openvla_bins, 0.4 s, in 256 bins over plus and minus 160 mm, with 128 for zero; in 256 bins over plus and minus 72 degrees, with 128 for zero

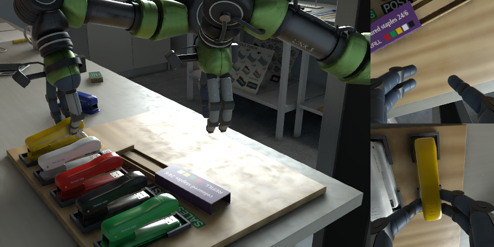R -231 -2 851, -4 84 55, -60 -45 66, 20, tips 0 -20 145, 12 17 147, -12 17 146. L 48 -12 784, 0 91 40, -23 -39 89, 46, tips 0 32 146, 12 -31 147, -12 -31 147. Camera 1160, -1 -92 -40

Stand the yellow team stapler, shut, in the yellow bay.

126 131 128 125 126 132 10 128 128 128 128 128 128 128 128 128 128 128 128 128 128 128 94 128 128 128 128 128 128 128 128 128
